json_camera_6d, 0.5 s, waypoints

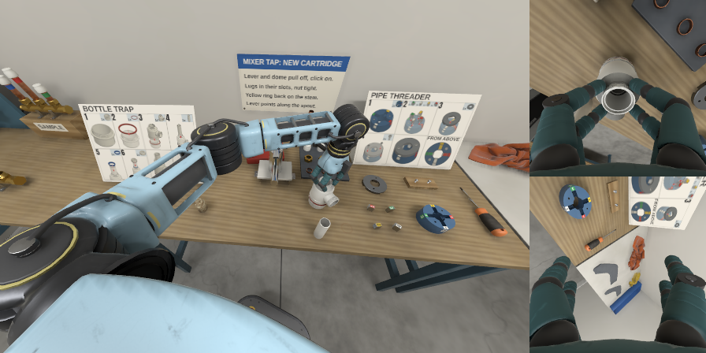R 563 8 308, 49 6 87, 16 -99 -2, 112, tips 19 -66 131, 19 66 131, -19 66 131, -19 -66 131. L 200 18 581, 2 64 77, 84 -42 34, 28, tips 21 21 129, 19 -22 130, -19 -21 130, -19 23 130. Base. Head 25 50. Camera 1434, 0 -64 -77
{"right": {"position": [0.563, 0.008, 0.308], "rotation": [-0.856, -0.144, 0.497, 0.155, -0.988, -0.020], "gripper": 0.112, "thumb": [0.019, -0.066, 0.131], "index": [0.019, 0.066, 0.131], "middle": [-0.019, 0.066, 0.131], "ring": [-0.019, -0.066, 0.131]}, "left": {"position": [0.200, 0.018, 0.581], "rotation": [-0.542, -0.638, 0.547, 0.840, -0.424, 0.338], "gripper": 0.028, "thumb": [0.021, 0.021, 0.129], "index": [0.019, -0.022, 0.130], "middle": [-0.019, -0.021, 0.130], "ring": [-0.019, 0.023, 0.130]}, "base": [0.000, 0.000, 0.000], "head": [0.437, 0.873]}

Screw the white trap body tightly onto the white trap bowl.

{"right": {"position": [0.563, 0.008, 0.308], "rotation": [-0.855, -0.143, 0.498, 0.154, -0.988, -0.019], "gripper": 0.112, "thumb": [0.019, -0.066, 0.131], "index": [0.019, 0.066, 0.131], "middle": [-0.019, 0.066, 0.131], "ring": [-0.019, -0.066, 0.131]}, "left": {"position": [0.200, 0.018, 0.581], "rotation": [-0.971, 0.191, -0.140, -0.237, -0.741, 0.629], "gripper": 0.033, "thumb": [0.020, 0.024, 0.130], "index": [0.019, -0.025, 0.131], "middle": [-0.019, -0.026, 0.131], "ring": [-0.019, 0.025, 0.131]}, "base": [0.000, 0.000, 0.000], "head": [0.436, 0.873]}
